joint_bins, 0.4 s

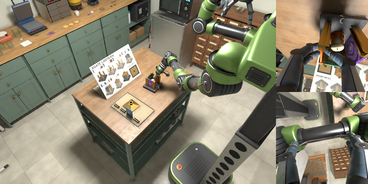R joints -4 77 128 -3 115 2, 275 -203 1552, 0 0 -100, 100 0 0, 126, tips 0 -75 146, 12 74 147, -12 74 147. L joints -32 39 48 -38 -94 -39, 680 -40 957, 42 -5 -91, -17 98 -14, 9, tips 0 15 144, 12 -12 146, -12 -12 146. Torso joints 756. Base. Camera -106 806 2025, 52 -42 -74, -66 -75 -3

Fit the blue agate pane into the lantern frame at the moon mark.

128 128 128 128 128 128 255 128 128 128 128 128 128 128 128 128 128 126 137 128 122 124 30 128 128 128 128 128 128 128 128 128 128 128 128 128
